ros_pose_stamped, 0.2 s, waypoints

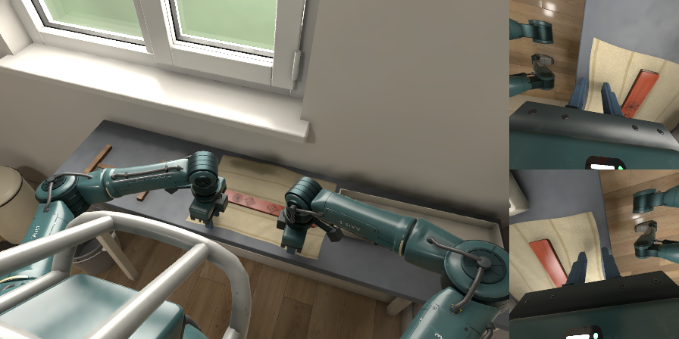R 441 -118 25, 0 0 -100, -100 3 0, 28. L 448 101 23, 1 0 -100, 100 -4 1, 29. Base. Camera 67 -121 758, 61 17 -78, 29 -96 1
right_pose: {position: {x: 0.4406, y: -0.1177, z: 0.0246}, orientation: {x: -0.696, y: 0.718, z: 0.000, w: 0.002}}
right_gripper: {position: 0.0280}
left_pose: {position: {x: 0.4476, y: 0.1006, z: 0.0234}, orientation: {x: 0.720, y: 0.694, z: 0.005, w: 0.002}}
left_gripper: {position: 0.0287}
base: {forward: 0.0000, left: 0.0000, turn_left: 0.000}

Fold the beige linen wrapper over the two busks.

right_pose: {position: {x: 0.4432, y: -0.1178, z: 0.0192}, orientation: {x: -0.696, y: 0.718, z: 0.000, w: 0.001}}
left_pose: {position: {x: 0.4466, y: 0.1004, z: 0.0173}, orientation: {x: 0.720, y: 0.694, z: 0.005, w: 0.003}}
left_gripper: {position: 0.0275}
base: {forward: 0.0004, left: -0.0001, turn_left: 0.001}
